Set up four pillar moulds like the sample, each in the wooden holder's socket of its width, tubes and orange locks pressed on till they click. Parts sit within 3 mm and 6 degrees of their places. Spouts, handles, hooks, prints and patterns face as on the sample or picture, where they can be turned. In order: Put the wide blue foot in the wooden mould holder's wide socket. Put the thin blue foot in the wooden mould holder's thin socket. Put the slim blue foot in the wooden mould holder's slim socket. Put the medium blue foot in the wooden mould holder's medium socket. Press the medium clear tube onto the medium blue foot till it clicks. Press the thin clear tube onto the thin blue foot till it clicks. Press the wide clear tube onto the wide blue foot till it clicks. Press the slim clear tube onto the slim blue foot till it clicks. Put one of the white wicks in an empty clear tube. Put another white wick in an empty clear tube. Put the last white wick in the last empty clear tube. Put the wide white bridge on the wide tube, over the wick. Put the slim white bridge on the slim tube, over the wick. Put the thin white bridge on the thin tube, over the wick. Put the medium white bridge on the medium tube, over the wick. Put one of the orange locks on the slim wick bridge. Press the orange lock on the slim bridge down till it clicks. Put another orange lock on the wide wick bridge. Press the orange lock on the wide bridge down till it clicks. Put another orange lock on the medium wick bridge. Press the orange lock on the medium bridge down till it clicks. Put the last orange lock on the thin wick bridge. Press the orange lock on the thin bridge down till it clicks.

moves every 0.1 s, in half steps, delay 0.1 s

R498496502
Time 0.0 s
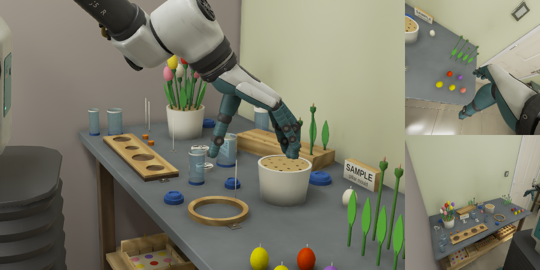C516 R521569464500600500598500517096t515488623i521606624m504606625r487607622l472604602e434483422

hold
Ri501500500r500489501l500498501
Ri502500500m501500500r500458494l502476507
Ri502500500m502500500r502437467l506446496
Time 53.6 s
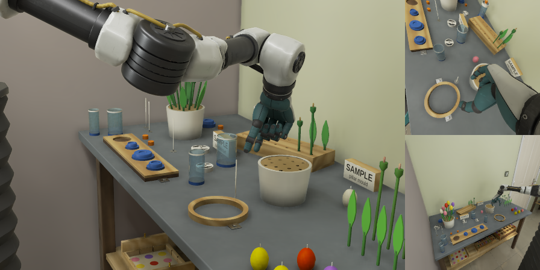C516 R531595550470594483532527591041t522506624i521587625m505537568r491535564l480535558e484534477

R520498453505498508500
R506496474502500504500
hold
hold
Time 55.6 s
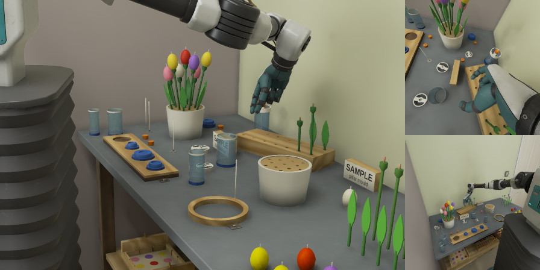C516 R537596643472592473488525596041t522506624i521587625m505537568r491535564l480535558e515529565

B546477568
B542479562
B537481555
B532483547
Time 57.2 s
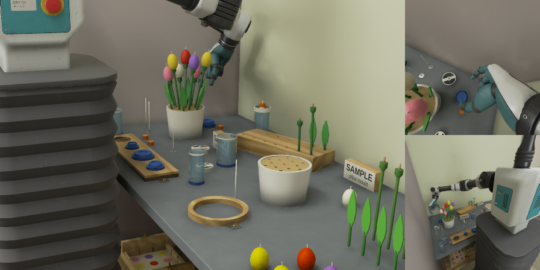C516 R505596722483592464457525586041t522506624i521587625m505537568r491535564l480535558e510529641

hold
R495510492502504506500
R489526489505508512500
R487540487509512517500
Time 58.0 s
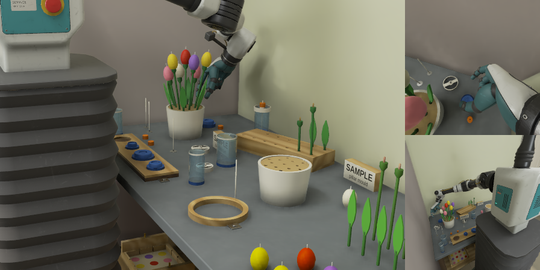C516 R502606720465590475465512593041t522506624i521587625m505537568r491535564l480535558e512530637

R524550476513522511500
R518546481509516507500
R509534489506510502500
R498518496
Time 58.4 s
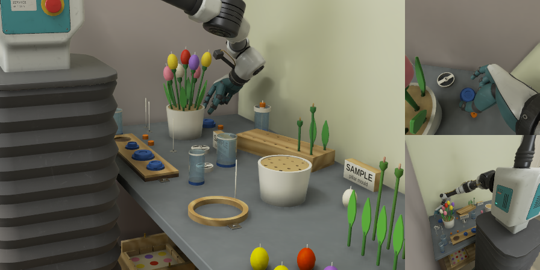C516 R507617716454588489479501598041t522506624i521587625m505537568r491535564l480535558e513534633

R496502498
hold
hold
hold
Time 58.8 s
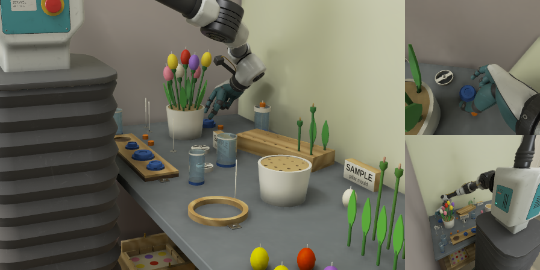C516 R507620716453588491481500598041t522506624i521587625m505537568r491535564l480535558e512536633

hold
hold
R496494500
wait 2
R496494498
hold
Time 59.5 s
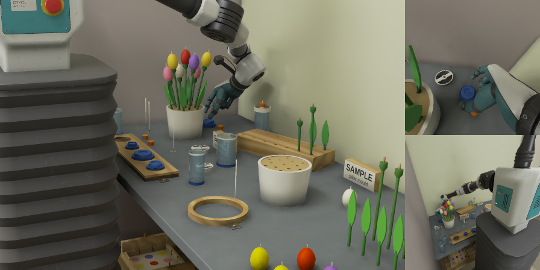C516 R507619716453588490480500598041t522506624i521587625m505537568r491535564l480535558e512536633

hold
R498516498
R498534498
R496536498
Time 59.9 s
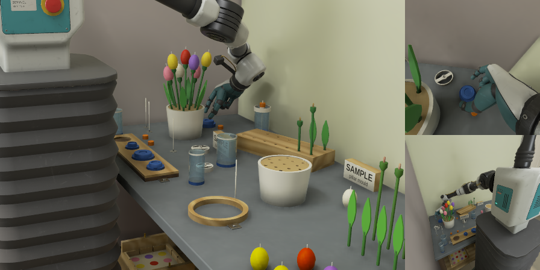C516 R508620716453588491480500598041t522506624i521587625m505537568r491535564l480535558e511537633

R496526498
R496512498
hold
hold
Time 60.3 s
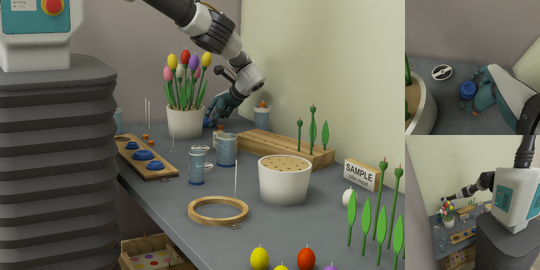C516 R507627716453588490480500598041t522506624i521587625m505537568r491535564l480535558e506544636

hold
hold
Rt500513500i500494500
hold
Ri500494500
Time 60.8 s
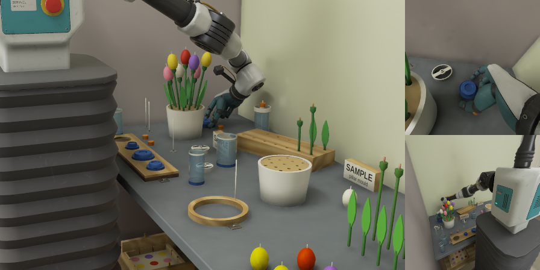C516 R507627716453588490480500598038t522508624i521585625m505537568r491535564l480535558e506544636

Ri500495500
Rt502505500
Rt502507499
Rt502509499
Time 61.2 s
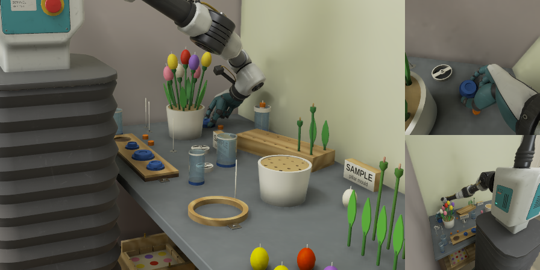C516 R507627716453588490480500598027t522517624i521581625m505537568r491535564l480535558e506544636

Rt502510499
Rt502510499
hold
hold
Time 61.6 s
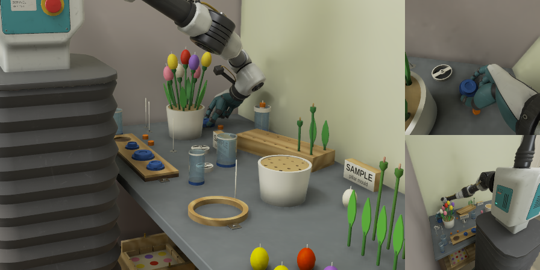C516 R507627716453588490480500598025t525520624i521583625m505537568r491535564l480535558e506544636

Rt494497500
Rt492495500
Rt492494500
Rt496498500
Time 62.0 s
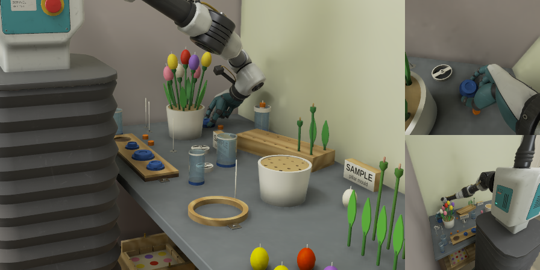C516 R507627716453588490480500598027t521517625i521581625m505537568r491535564l480535558e506544636

Rt501503500i500496500
Rt503508500
hold
R496496498
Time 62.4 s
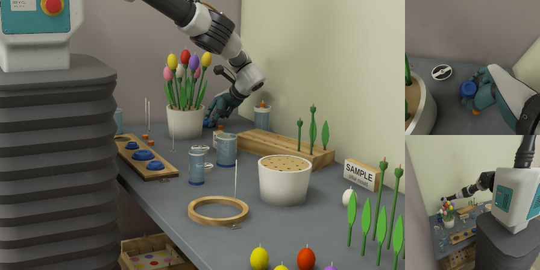C516 R507627716453588490480500598028t520515625i521579625m505537568r491535564l480535558e506544636

Rt503505500
Rt503507499i500495500
hold
Rt502507499
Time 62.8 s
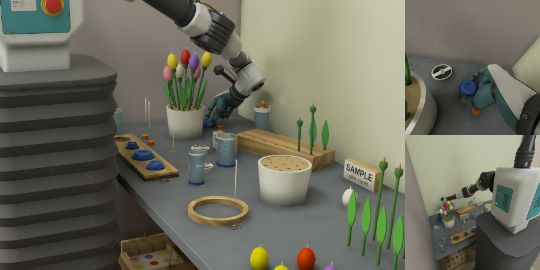C516 R507627716453588490480500598027t522517625i521580626m505537568r491535564l480535558e506544636

R496494498
R498488498
R498480498
R496476498
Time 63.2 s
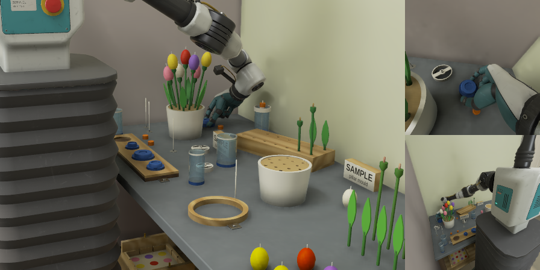C516 R507627716453588490480500598026t524518625i521581626m505537568r491535564l480535558e506543636

R496476498
hold
hold
hold
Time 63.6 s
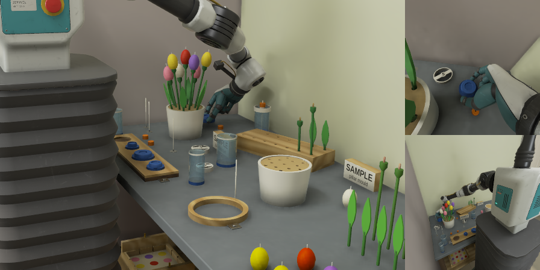C516 R507623716453588490480500598026t524518625i521581626m505537568r491535564l480535558e509540634

hold
hold
R498486500498498498500
R500474504497496494500
R499458508493492489500
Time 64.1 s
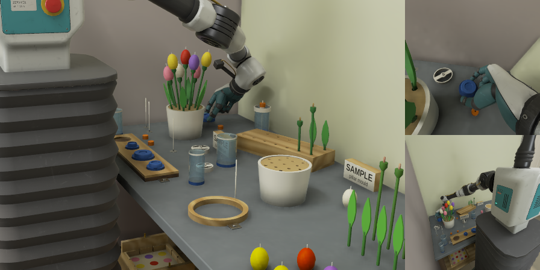C516 R508622716454588489480501598026t524518625i521581626m505537568r491535564l480535558e509540634

R497446512489488485500
R491434517486486481500
R484426519484486479500
R489424517484486477500
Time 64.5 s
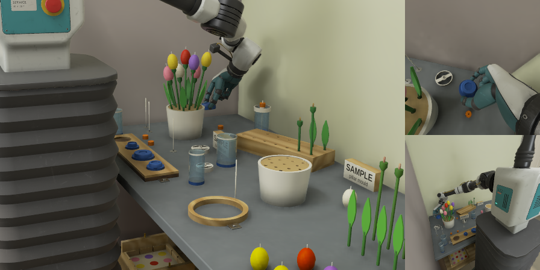C516 R507611719466591478472513595026t524518625i521581626m505537568r491535564l480535558e512533636

R499426516486486477500
R503440512489488483500
R503456508495492488500
R502476504
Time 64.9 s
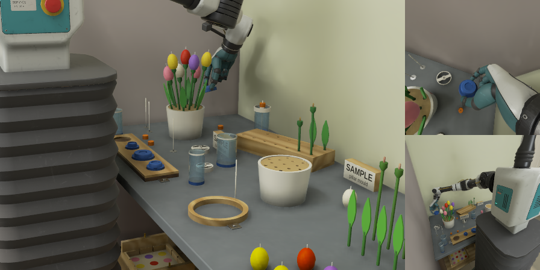C516 R508598722482593467466525591026t524518625i521581626m505537568r491535564l480535558e512528640

R500488500500498498500
R496496496
hold
hold
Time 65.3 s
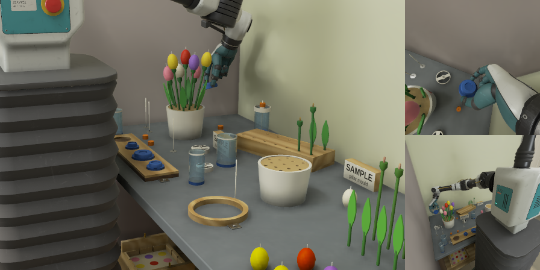C516 R508596723484593467465526590026t524518625i521581626m505537568r491535564l480535558e512528640

hold
hold
hold
R498498496
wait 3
B500501497
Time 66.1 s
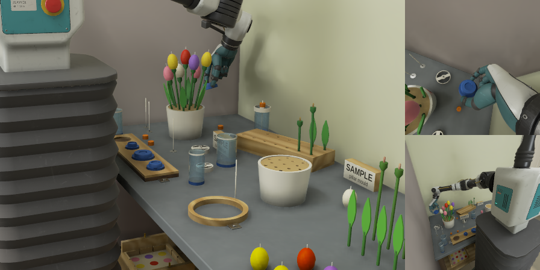C516 R508597723484593467465526590026t524518625i521581626m505537568r491535564l480535558e512528640

B499506489
B497512478
B496518467
R493490489 B496524456
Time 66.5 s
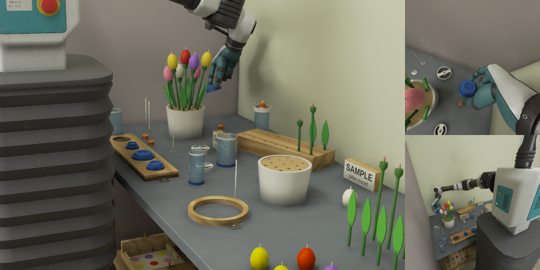C516 R512597716482593467470527591026t524518625i521581626m505537568r491535564l480535558e512528635

B495530447
B494534439
B494537432
B494539427
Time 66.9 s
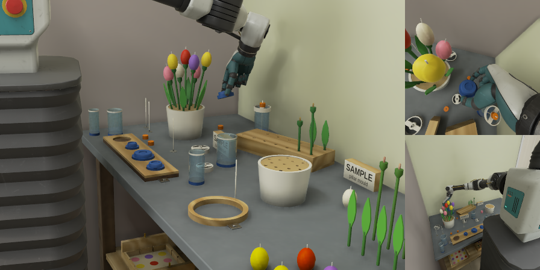C516 R522597688477593471486526595026t524518625i521581626m505537568r491535564l480535558e509527610

B493542424
B493542423
B494542424
B494541425
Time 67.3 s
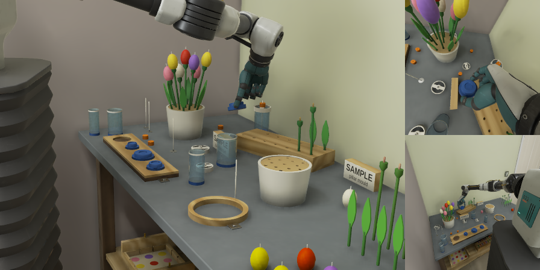C516 R528596648471593477508526596026t524518625i521581626m505537568r491535564l480535558e497527576

B494538429
B494535436
B495531444
B496526452
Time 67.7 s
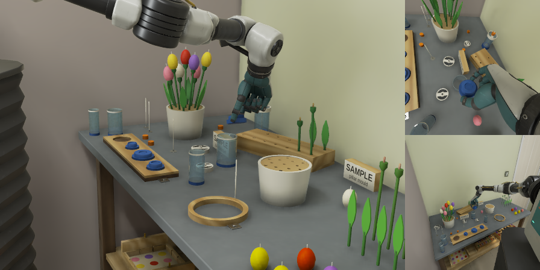C516 R525597612467593484528526592026t524518625i521581626m505537568r491535564l480535558e480528547

B496520462
R500498502498500500500 B497514474
B498508485
hold
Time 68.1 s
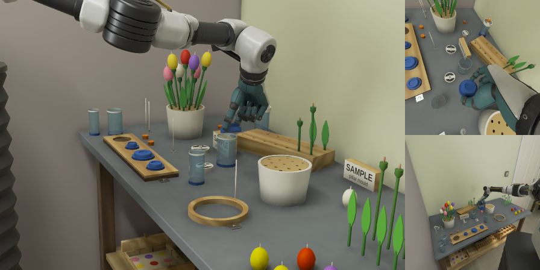C516 R521596595466593487537526589026t524518625i521581626m505537568r491535564l480535558e467528533

hold
hold
hold
hold
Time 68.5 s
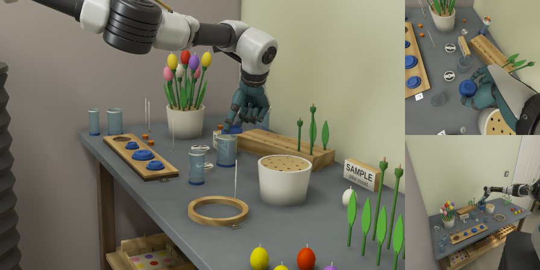C516 R522597594465593487538527589026t524518625i521581626m505537568r491535564l480535558e466528532

hold
hold
hold
hold
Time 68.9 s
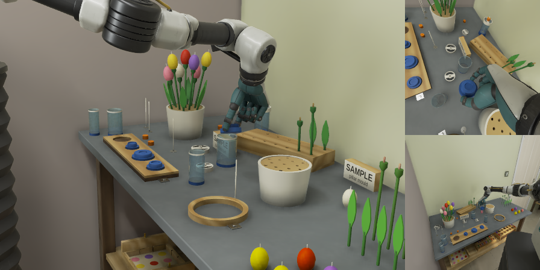C516 R521597594466593487538527589026t524518625i521581626m505537568r491535564l480535558e466528532

hold
R487496507500498500500
R474496518502494500500
R457498533504490500500
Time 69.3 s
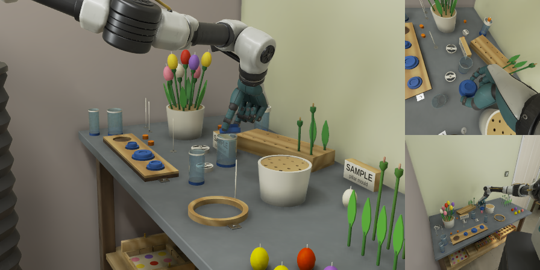C516 R520597595465593486537527589026t524518625i521581626m505537568r491535564l480535558e466528532

R442500545506486500500
R429502554506482500500
R425504558508480501500
R423504560510480501500
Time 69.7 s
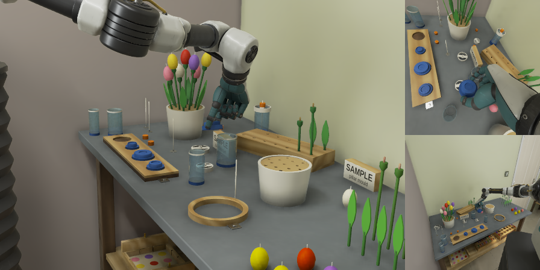C516 R508598605467593486526523594026t524518625i521581626m505537568r491535564l480535558e465529531

R423504560510480499500
R423502560510480499500
R423502560510480499500
R425502560510482499500
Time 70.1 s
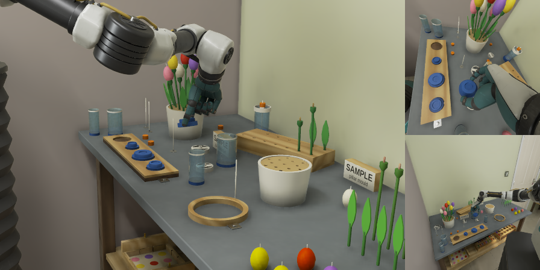C516 R492599618469594488512516598026t524518625i521581626m505537568r491535564l480535558e462538533

R425502560510482497500
R423502562510484497500
R425502562508486499500
R427504564506488500500
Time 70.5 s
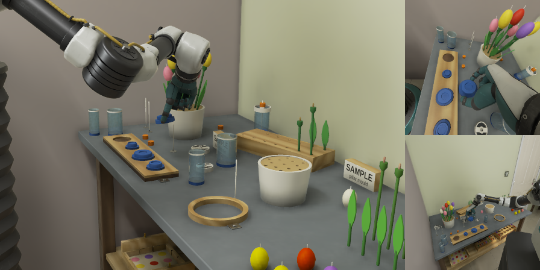C516 R476600631472596491500509600026t524518625i521581626m505537568r491535564l480535558e456550539

R431508565506490502500
R432514565503492506500
R434520565503494510500
R436526565503492514500
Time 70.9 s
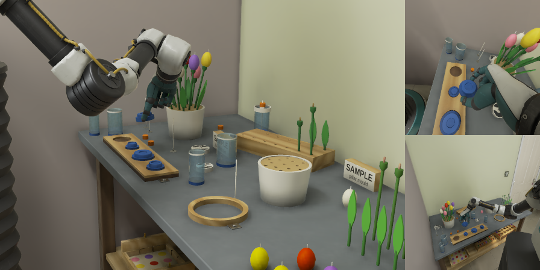C516 R462603645470595492492505600026t524518625i521581626m505537568r491535564l480535558e444564552

R438532565503492518500
R441536563504492520500
R445536556505492518500
R459534541503492512500
